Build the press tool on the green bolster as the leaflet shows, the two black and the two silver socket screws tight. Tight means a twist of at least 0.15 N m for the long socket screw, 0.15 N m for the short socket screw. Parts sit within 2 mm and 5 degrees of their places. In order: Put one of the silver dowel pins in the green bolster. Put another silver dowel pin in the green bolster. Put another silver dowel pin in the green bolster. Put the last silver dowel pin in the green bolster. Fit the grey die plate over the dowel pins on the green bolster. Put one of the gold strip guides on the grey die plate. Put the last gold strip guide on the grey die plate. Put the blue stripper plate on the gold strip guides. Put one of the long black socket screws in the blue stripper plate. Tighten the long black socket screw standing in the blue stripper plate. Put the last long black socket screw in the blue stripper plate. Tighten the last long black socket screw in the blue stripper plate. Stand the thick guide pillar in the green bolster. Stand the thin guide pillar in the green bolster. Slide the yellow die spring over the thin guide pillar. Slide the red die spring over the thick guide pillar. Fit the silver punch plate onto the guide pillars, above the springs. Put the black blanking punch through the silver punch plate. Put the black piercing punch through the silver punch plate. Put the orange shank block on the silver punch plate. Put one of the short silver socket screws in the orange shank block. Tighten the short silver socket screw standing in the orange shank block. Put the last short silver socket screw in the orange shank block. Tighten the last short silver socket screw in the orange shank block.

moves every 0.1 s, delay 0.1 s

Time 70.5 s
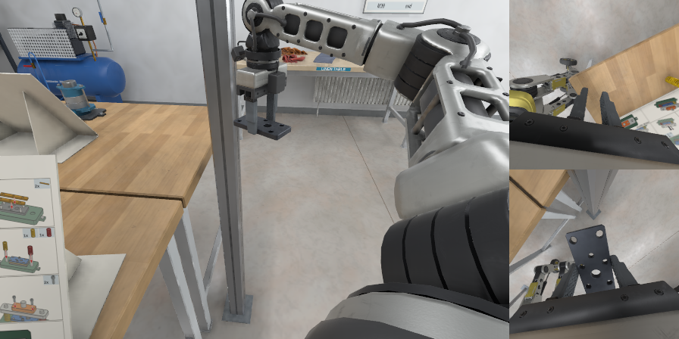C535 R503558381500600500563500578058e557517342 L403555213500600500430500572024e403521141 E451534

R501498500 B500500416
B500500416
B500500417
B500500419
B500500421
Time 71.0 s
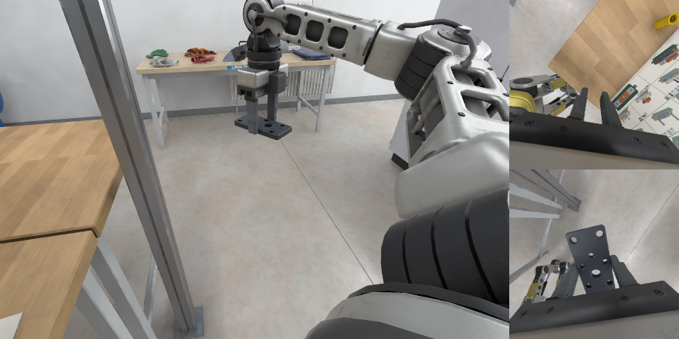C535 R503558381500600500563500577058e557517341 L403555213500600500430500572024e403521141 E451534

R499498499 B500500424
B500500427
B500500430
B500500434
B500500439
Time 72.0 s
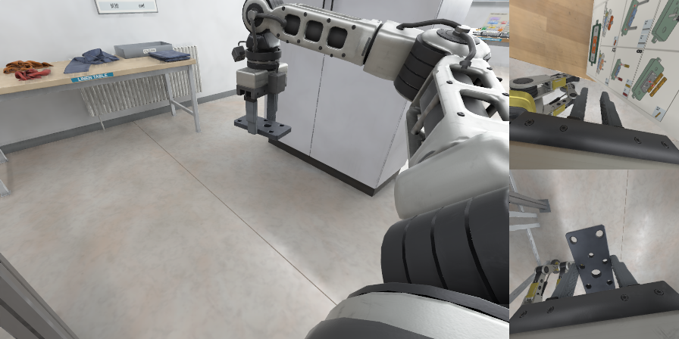C535 R503558381500600500563500577058e559517341 L403554213500600500430500572024e402521143 E451534

B500500474
B500500481
L500500499 B500500488
R498498500
B493500500
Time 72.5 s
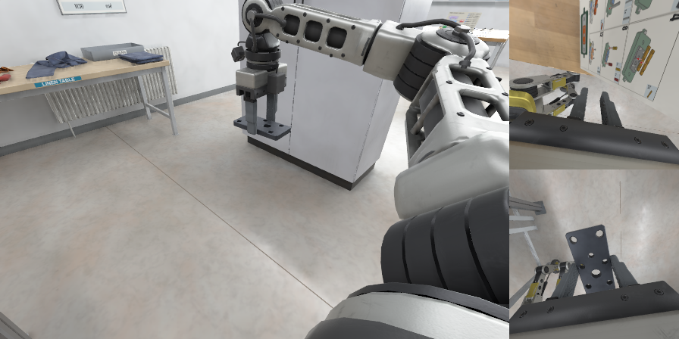C535 R503558381500600500563500577058e560517340 L403554213500600500430500572024e401521144 E451534

R499497499 B482500500
B477500500
B483500500
B493500499
B497500494
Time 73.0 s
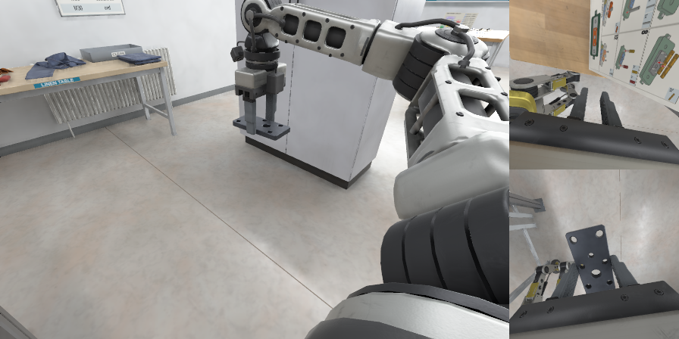C535 R502558381500600500563500577058e559517341 L403554213500600500430500572024e400521145 E451534

B495500488
B490500482
B485500476
R501498500 B482501470
B479501464
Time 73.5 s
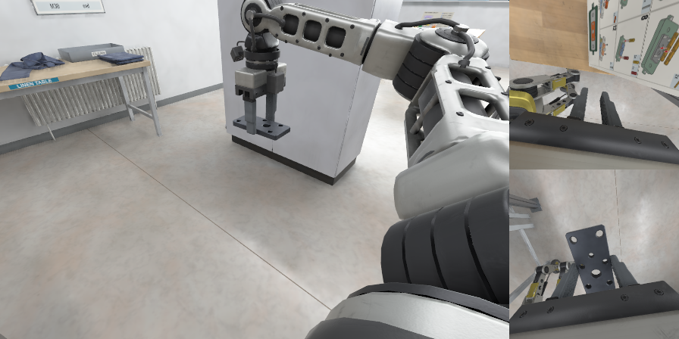C535 R502558381500600500563500577058e558516341 L403555213500600500430500572024e401521143 E451534

B475501458
R501498499 B472501453
B469501448
R501497499 L500500500 B466502444
B464502439
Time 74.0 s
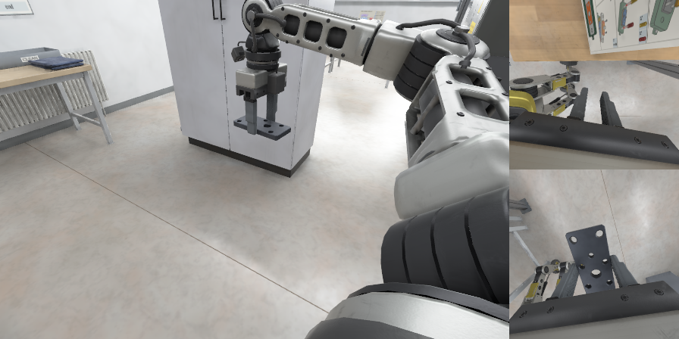C535 R503558381500600500563500577058e556517342 L403554213500600500430500572024e401521143 E451534

B462502435
B459502431
B457503427
R501498499 B455504424
B454504422
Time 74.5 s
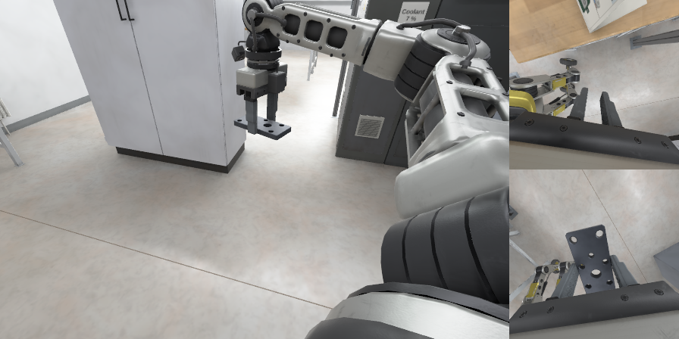C535 R503558381500600500563500577058e555517343 L403554213500600500430500572024e401521143 E451534

B453503420
L500500500 B452503418
B451504416
B450504416
B450504415
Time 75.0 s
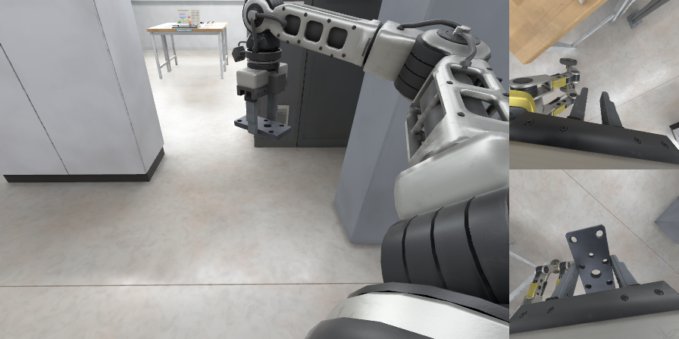C535 R503558381500600500563500577058e555517343 L403554213500600500430500572024e401521143 E451534

R500497499 B450504415
B450504416
B451504417
B452503419
B453503420
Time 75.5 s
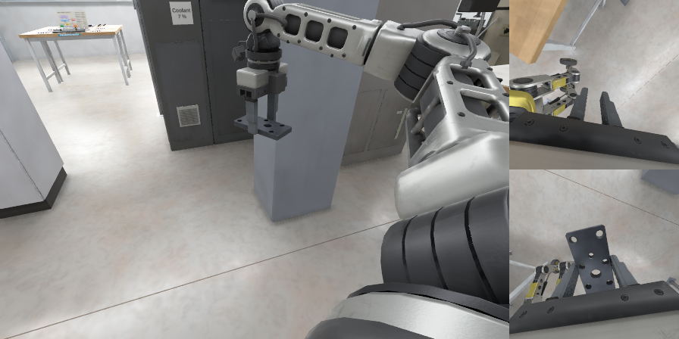C535 R503558381500600500563500577058e555517343 L403554213500600500430500572024e401521143 E451534

B454503423
B456503425
B458503428
B460503432
L500500499 B462502436
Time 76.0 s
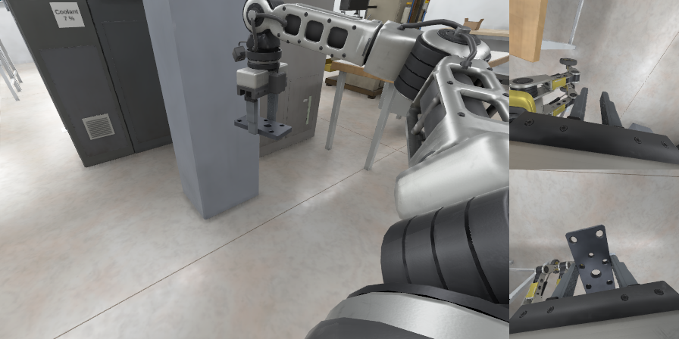C535 R503558381500600500563500577058e561517340 L403554213500600500430500572024e401521144 E451534

R499498499 B465502440
B468502445
B470501450
B473501455
R499497500 L500500499 B477501460
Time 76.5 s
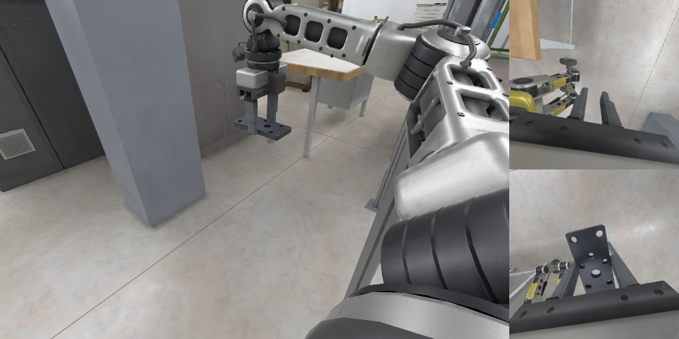C535 R503558381500600500563500577058e557517342 L403554213500600500430500572024e401521143 E451534

B480501466
B483500472
B487500478
B491500484
R498499500 L499500499 B494500490
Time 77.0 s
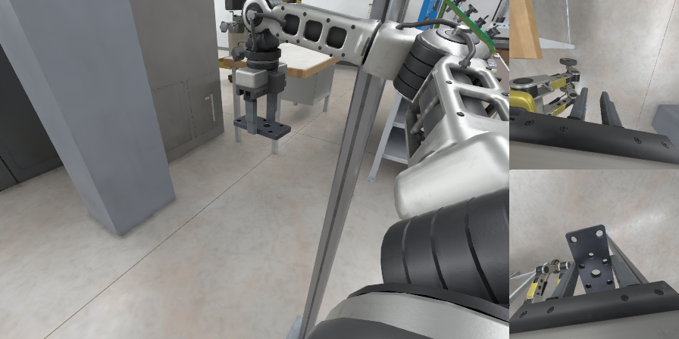C535 R502558381500600500563500577058e559517341 L403554213500600500430500572024e401521144 E451534

hold
R499498499 B497500499
B492500500
B485500500
B478500500
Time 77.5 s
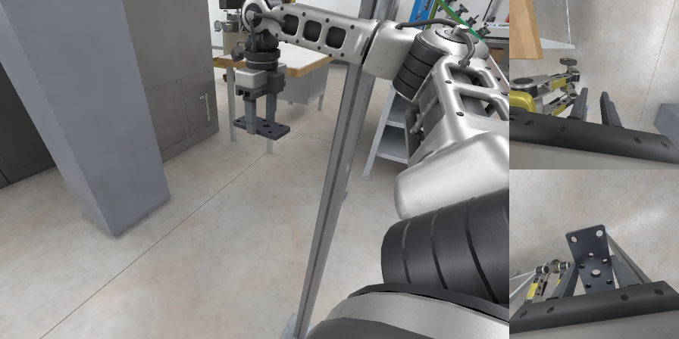C535 R502558381501600500563500577058e560516340 L403554213500600500430500572024e401521144 E451535

L501500499 B472500500
B466500500
B461500500
B456500500
B452500500
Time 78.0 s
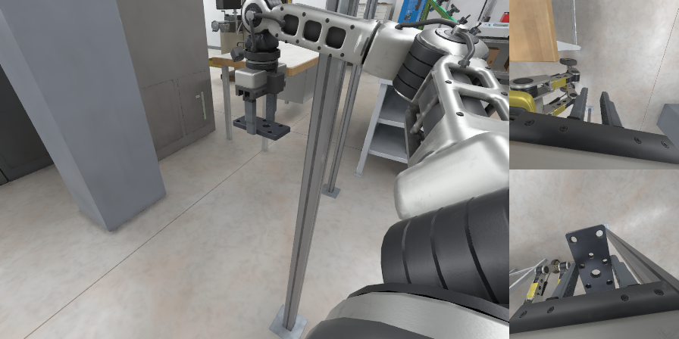C535 R502558381500600500563500577058e558516342 L403554213500600500430500572024e399521145 E451534

B447500500
B443500500
B439500500
B436500500
B433500500
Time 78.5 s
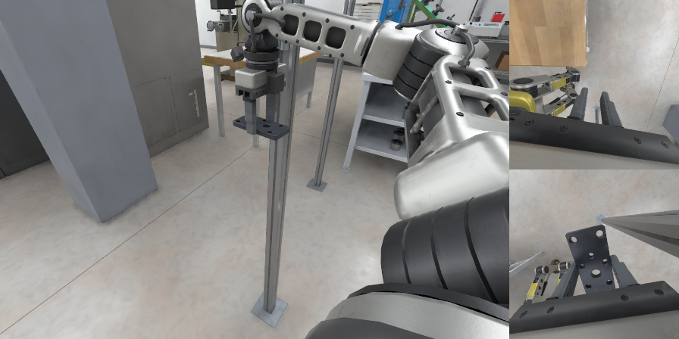C535 R502558381500600500563500577058e558516342 L403554213500600500430500572024e398521146 E451534

B431500500
B429500500
B428500500
B427500500
B427500500
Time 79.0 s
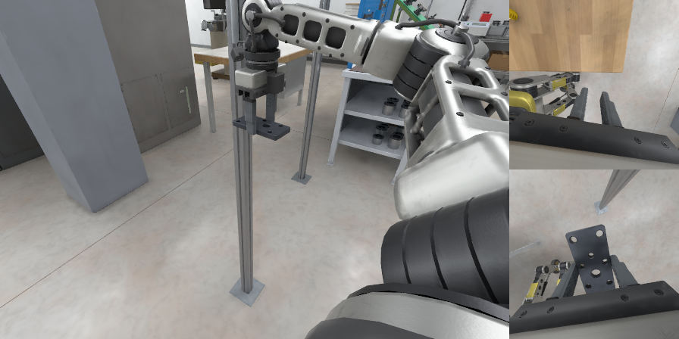C535 R502558381500600500563500577058e557517343 L403554213500600500430500572024e398521147 E451534

B428500500
B429500500
B430500500
B432500500
B434500500
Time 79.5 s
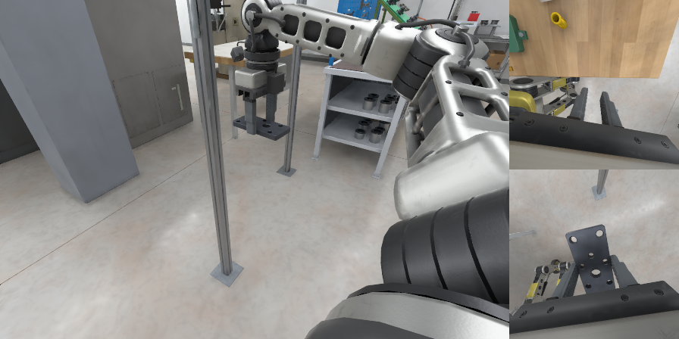C535 R502558381500600500563500577058e557517343 L403554213500600500430500572024e398521146 E451534

B437500500
B441500500
B445500500
B449500500
B453500500
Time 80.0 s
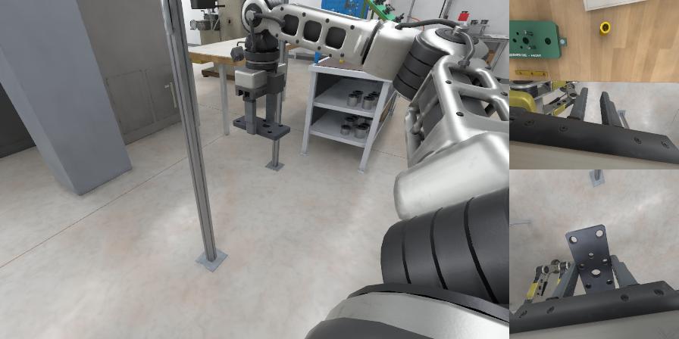C535 R502558381500600500563500577058e558517342 L403554213500600500430500572024e399521146 E451534

B458500500
B464500500
B470500500
B476500500
B481500500
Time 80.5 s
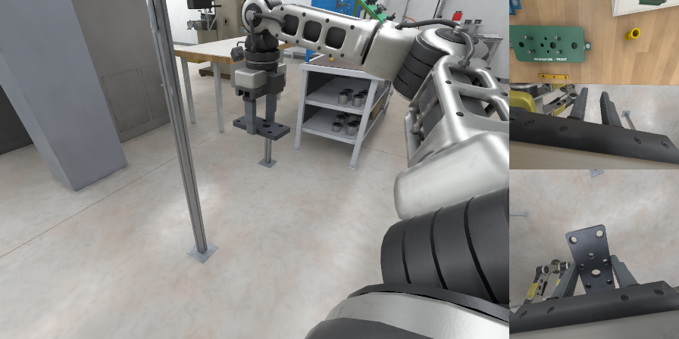C535 R502558381500600500563500577058e559517341 L403554213500600500430500572024e400521145 E451534

B487500500
B494500500
B499500502
B500500508
B500500516
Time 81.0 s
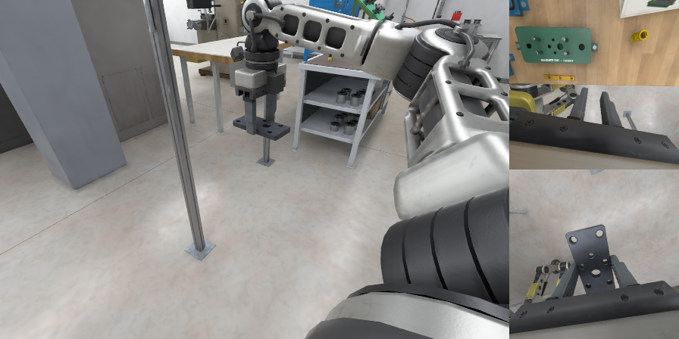C535 R502558381500600500563500577058e561517340 L403554213500600500430500572024e401521144 E451534

B500500525
R499497500500499500500 B500500533
B500500540
R499498499 L500500498 B500500546
B499500553
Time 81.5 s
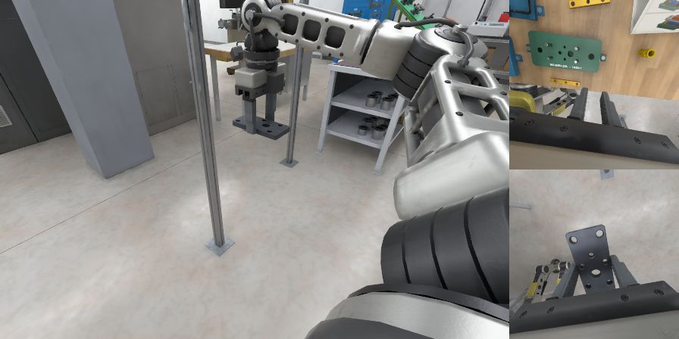C535 R502558381500600499563500578058e560516340 L403554212500600500430500572024e401521144 E451534

B499500559
B500500565
R499497500 B500500570
B500500574
B500500577
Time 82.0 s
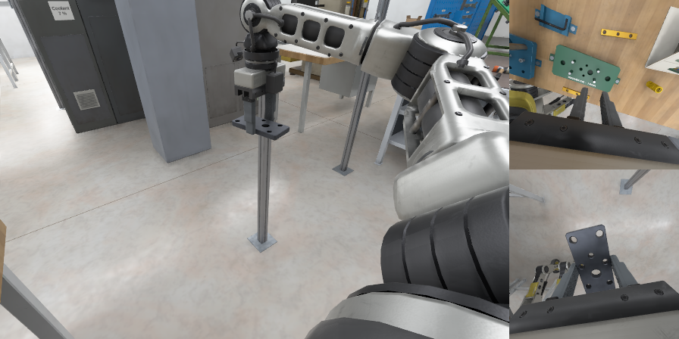C535 R502558381500600499563500578058e563516338 L403554212500600500430500572024e399521146 E451534

R500498499 B500500579
B500500581
B500500582
B500500582
B500500582
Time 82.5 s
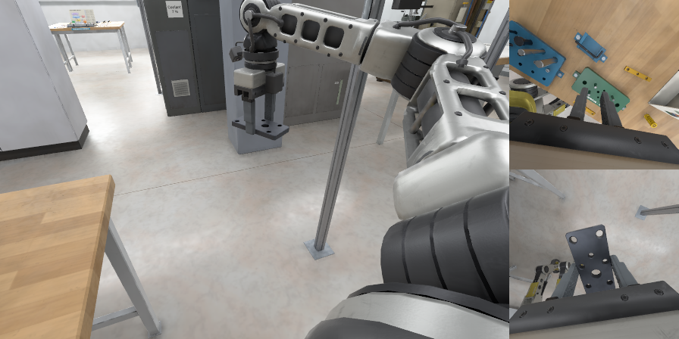C535 R502558381500600499563500578058e563516338 L403554212500600500430500572024e399522147 E451534

B500500581
B500500578
B500500574
B500500571
B500500567
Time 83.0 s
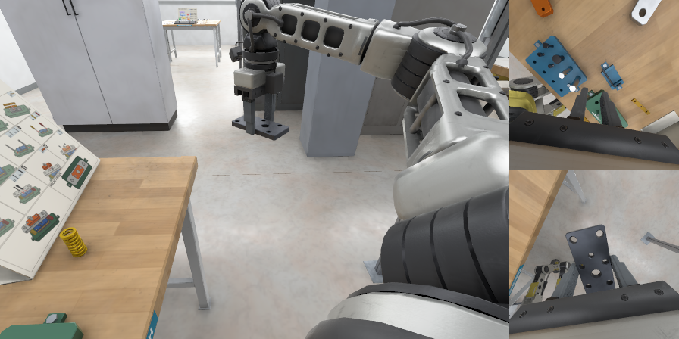C535 R502558381500600499563500578058e563516339 L403554212500600500430500572024e399522146 E451534

B500500562
B500500555
B500500549
R501498500 B500500542
L500500500 B500500535
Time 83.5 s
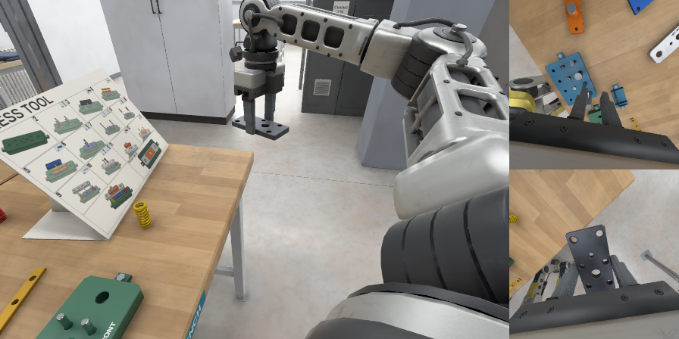C535 R502558381500600500563500578058e561516339 L403554212500600500430500572024e400522145 E451534

R501498499 B500500528
R501498499 B500500520
R501497500 L500500500 B500500511
R502497500
hold
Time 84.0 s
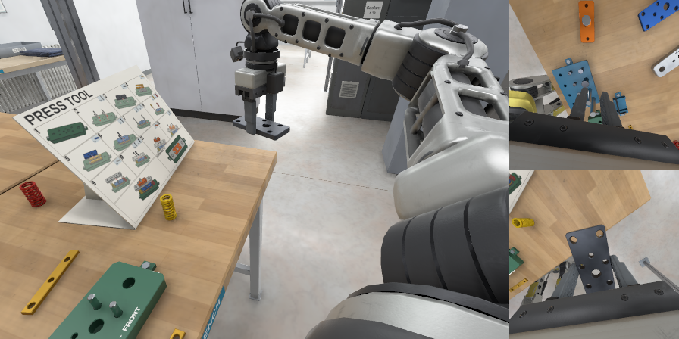C535 R502558381500600500563500578058e560516340 L403554212500600500430500572024e401521144 E451534

hold
L500500500
hold
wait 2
E510502
E532509
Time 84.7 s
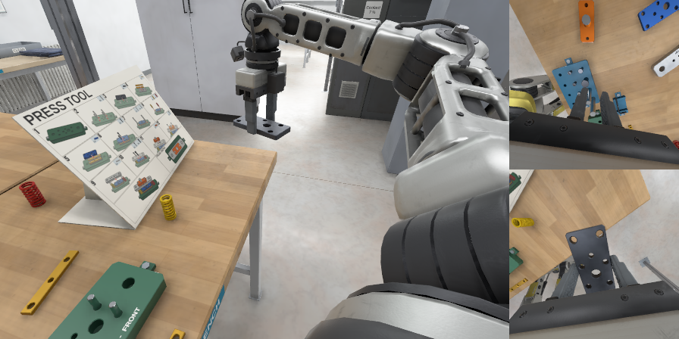C535 R503558381500600500563500578058e560517340 L403554213500600500430500572024e401521144 E451535

E564519
E597528
E624536
E642541
E648543
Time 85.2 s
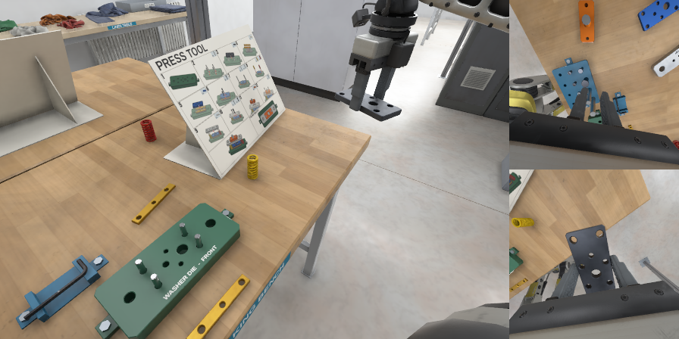C542 R567555366500600499590500544058e602514304 L405552256500600500468500595024e374519195 E477542

E642541
E624536
E597528
E562518
hold
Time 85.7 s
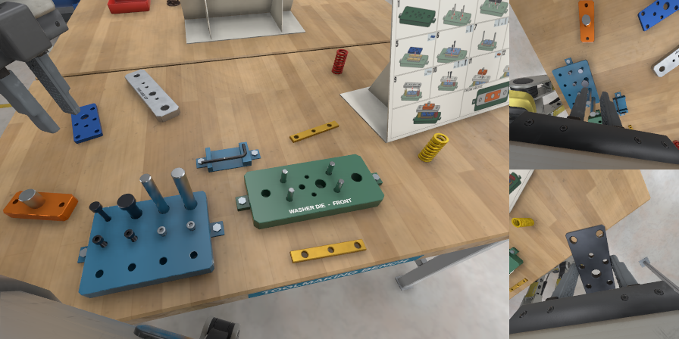C554 R637552295500600500597500477058e625510225 L443548312500600500535500594024e380515285 E516553

hold
hold
hold
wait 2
R486500503500495500500
R471504507500489500500
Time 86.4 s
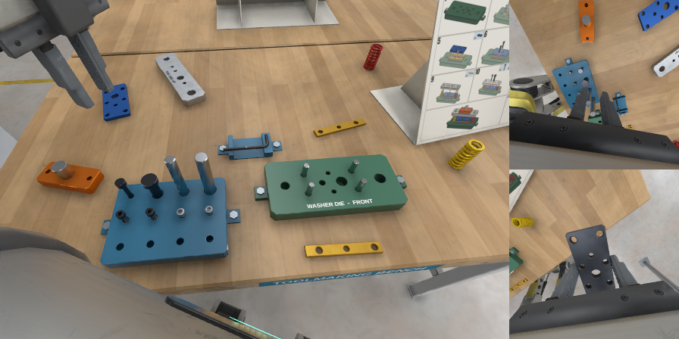C555 R641552285500600500595500470058e624510216 L449548316500600500542500591024e384515294 E520554

R457506511500482500500
R448508513500477500500
R444509514500474500500
R444509514500472500500e498493516
R444509514500471500500e496490521
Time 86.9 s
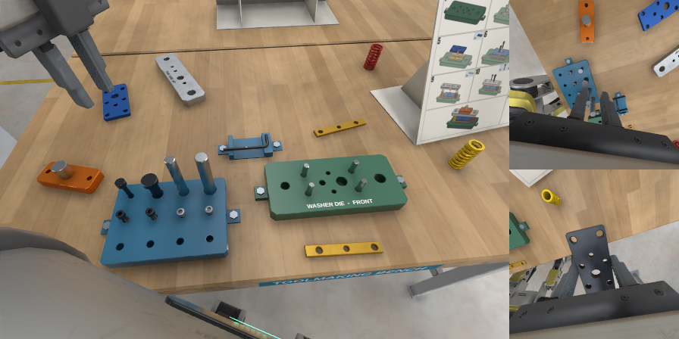C555 R618556291500600500600500505058e624510220 L449548316500600500542500591024e384515294 E520554

R443509514500470501500e495491525
R443509514500469500500e493491530
R444509514500468500500e490491535
R444509514500467500500e488492537
R443509515500467501500e484494541
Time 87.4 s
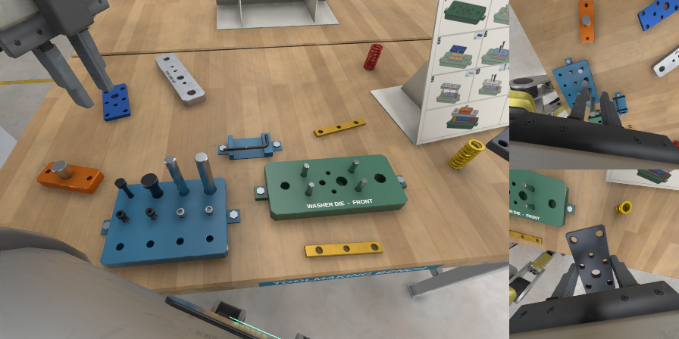C555 R588562299501600500581499559058e621505235 L449548316500600500542500591024e384515294 E520554

R443509515500468501500e480495543
R444509515500469500500e477497543
R444509515500470500500e473500544
R444509515500472500500e469500543
R445510514500473501500e466502540
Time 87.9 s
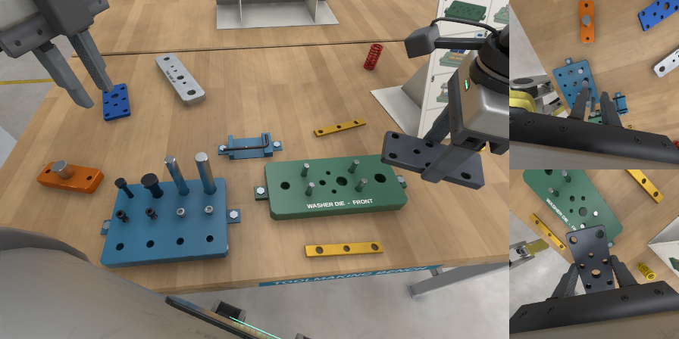C555 R557568306501600499534500594058e609503258 L449548316500600500542500591024e384515294 E520554

R449513513501475501500e466506536
R463520510501481500500e475510526
R480524506500487500500e484513517
R493523502500493501500e494513508
R499517501e498510504
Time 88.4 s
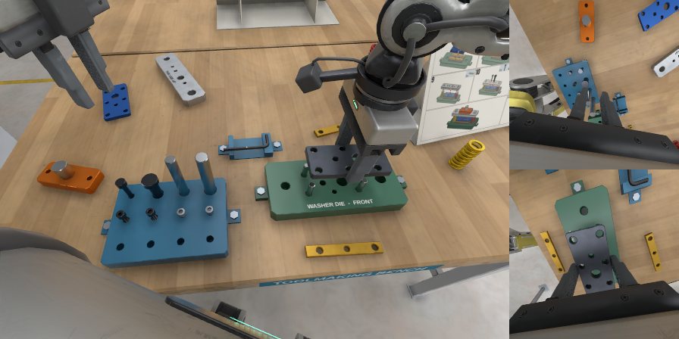C555 R534578312500600500494500600058e594508275 L449548316500600500542500591024e384515294 E520554

R500508500500499500500e499505502
Re499501501
R501499500
hold
hold
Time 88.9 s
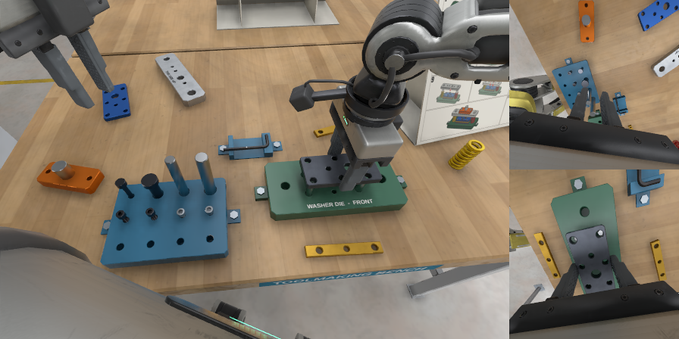C555 R534584312500600500491500600058e594511276 L449548316500600500542500591024e384515294 E520554

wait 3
R499499501
R499501502501501501500
R499503501
R500504500500500500500
R500504500
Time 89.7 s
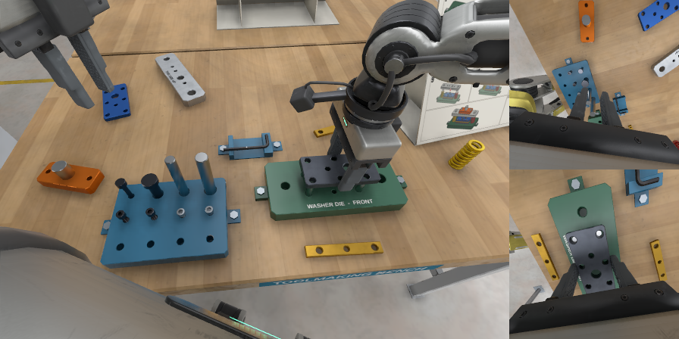C555 R534585313499600500492499600058e594511276 L449548316500600500542500591024e384515294 E520554

R500503500
R499503499
R499504499
R500504500
R500504500
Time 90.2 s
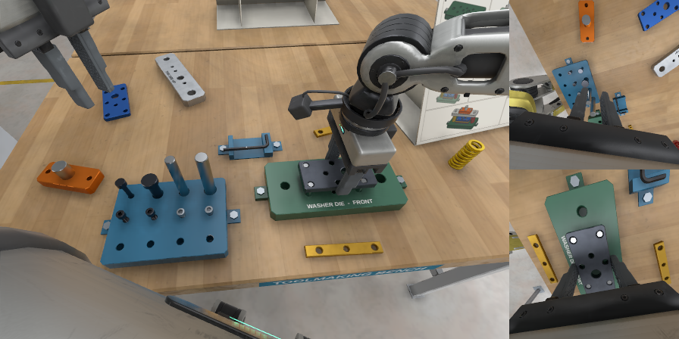C555 R534588313500600500492500600058e594513277 L449548316500600500542500591024e384515294 E520554

R500503500
R500503500
R500504500
R500504500
R499504500
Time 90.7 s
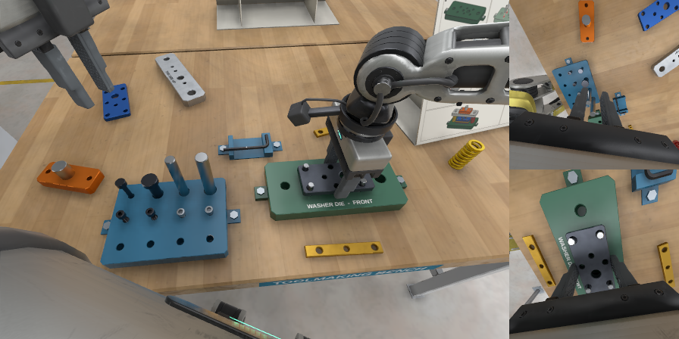C555 R534591313500600500492500600058e594515277 L449548316500600500542500591024e384515294 E520554

R499502500
hold
hold
R500500500500500500514
R500499500
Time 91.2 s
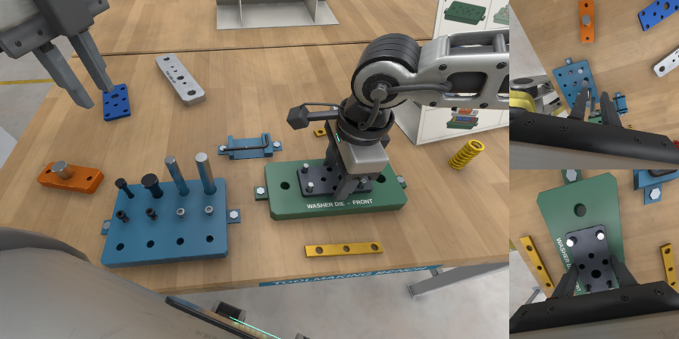C555 R534592313500600500492500600062e593515278 L449548316500600500542500591024e384515294 E520554

R500499499
hold
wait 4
R501500500
hold
hold
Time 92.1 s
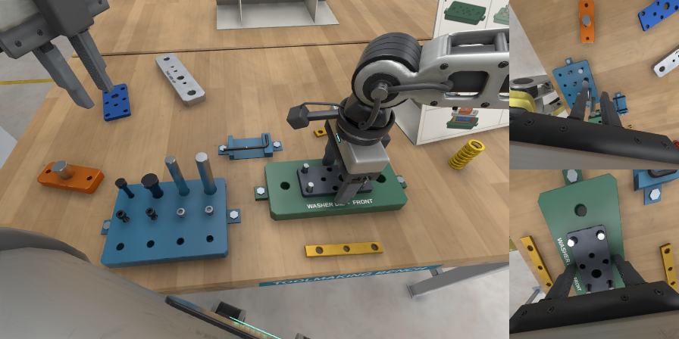C555 R534592313500600500492500600072e593515278 L449548316500600500542500591024e384515294 E520554

hold
R500487499500500500494
R500475495500500500471
R500473479500501500500
R501479462
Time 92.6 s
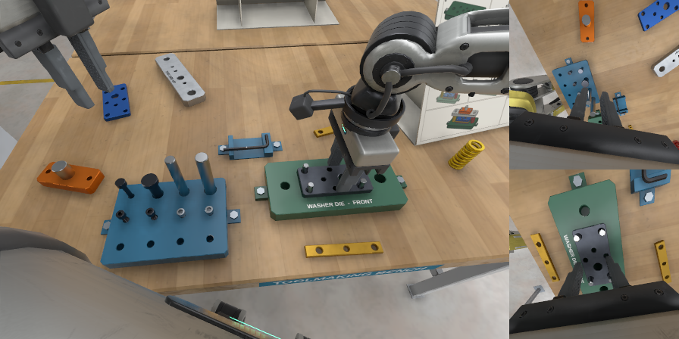C555 R534585311500600500492500600043e594513276 L449548316500600500542500591024e384515294 E520554

R501488450500501500500
R500498447500502500500
R500511455e508499492
R501521468e503505498
R500523483
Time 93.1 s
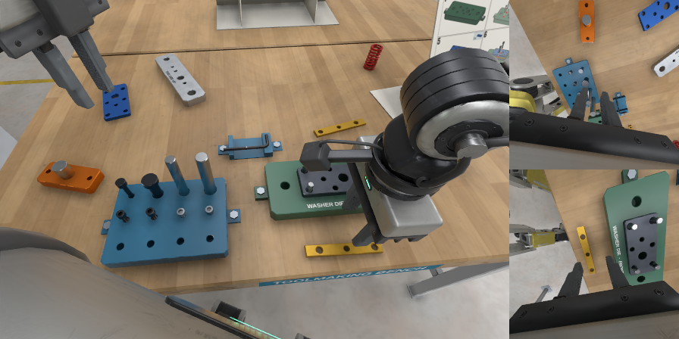C555 R534584286500600501494499600043e601508269 L449548316500600500542500591024e384515294 E520554

R500520494
R500513499
R500506500500501500500
hold
hold
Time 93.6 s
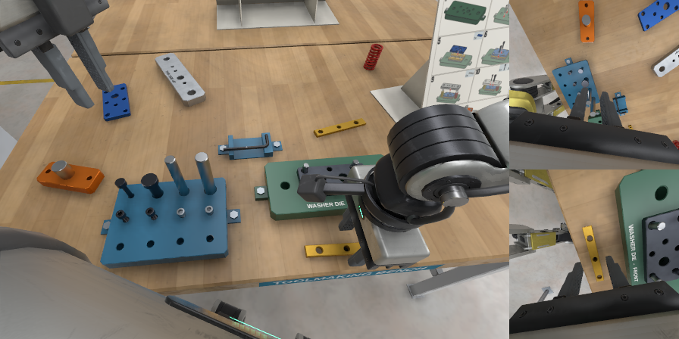C555 R534591283500600500495500600043e601512271 L449548316500600500542500591024e384515294 E520554

hold
R499508501
R499515501
R499516500
R499513500
R500509501
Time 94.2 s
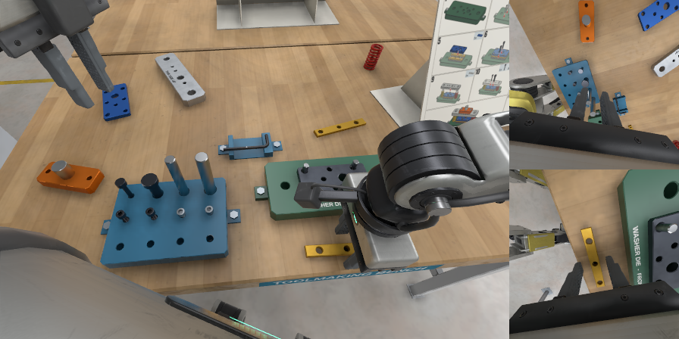C555 R534596284500600500495500600043e600515272 L449548316500600500542500591024e384515294 E520554

hold
R500501500
hold
hold
hold
R500500500499500500460
